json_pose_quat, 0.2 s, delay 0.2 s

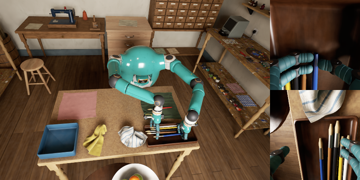R 643 6 86, 27 0 -96, -96 1 -27, 101, tips 0 -59 145, 12 58 147, -12 59 146. L 643 209 12, -6 -1 -100, 100 0 -6, 7, tips 0 13 129, 12 -11 130, -12 -11 130. Base. Camera 1189 -264 1000, -71 14 -69, 13 99 7
{"right": {"position": [0.643, 0.006, 0.086], "rotation": [0.097, -0.697, 0.704, -0.096], "gripper": 0.101, "thumb": [0.000, -0.059, 0.145], "index": [0.012, 0.058, 0.147], "middle": [-0.012, 0.059, 0.146]}, "left": {"position": [0.643, 0.209, 0.012], "rotation": [0.016, -0.706, -0.708, 0.027], "gripper": 0.007, "thumb": [0.000, 0.013, 0.129], "index": [0.012, -0.011, 0.130], "middle": [-0.012, -0.011, 0.130]}, "base": [0.000, 0.000, 0.000]}

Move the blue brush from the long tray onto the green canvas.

{"right": {"middle": [-0.012, 0.058, 0.146]}, "left": {"position": [0.641, 0.230, 0.018], "rotation": [0.003, -0.706, -0.708, 0.013], "gripper": 0.000, "thumb": [0.000, 0.010, 0.127], "index": [0.012, -0.008, 0.129], "middle": [-0.012, -0.008, 0.129]}}
